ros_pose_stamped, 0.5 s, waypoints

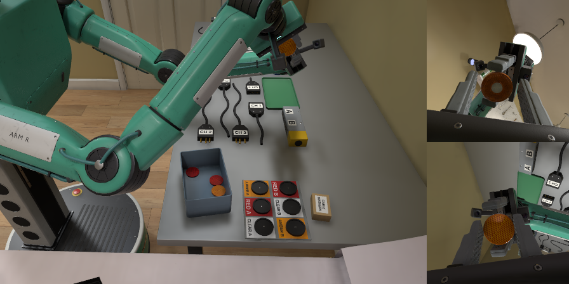R 772 -15 382, 41 62 -67, -80 -10 -59, 39. L 780 7 375, -10 -81 58, -55 53 65, 52. Camera 670 -718 711, -7 74 -67, 100 10 0
right_pose: {position: {x: 0.7722, y: -0.0154, z: 0.3822}, orientation: {x: -0.741, y: 0.534, z: 0.015, w: 0.407}}
right_gripper: {position: 0.0387}
left_pose: {position: {x: 0.7804, y: 0.0075, z: 0.3754}, orientation: {x: 0.425, y: -0.173, z: 0.233, w: 0.857}}
left_gripper: {position: 0.0519}

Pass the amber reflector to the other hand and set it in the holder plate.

right_pose: {position: {x: 0.7712, y: -0.0348, z: 0.3695}, orientation: {x: -0.755, y: 0.538, z: 0.003, w: 0.375}}
right_gripper: {position: 0.0350}
left_pose: {position: {x: 0.7792, y: 0.0488, z: 0.3472}, orientation: {x: 0.425, y: -0.173, z: 0.233, w: 0.857}}
